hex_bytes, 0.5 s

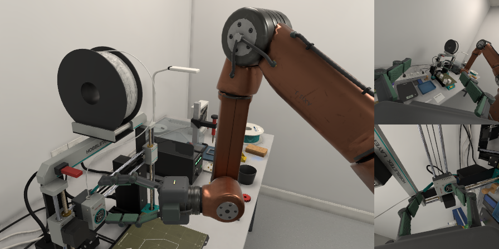R -163 400 481, -100 8 5, 8 100 -4, 92. L -35 168 -171, -46 7 89, 89 -4 46, 138. Camera 706, 1 39 92, 100 -4 0

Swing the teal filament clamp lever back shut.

84A85B8D985C80F7CE2078008007FF800800800000
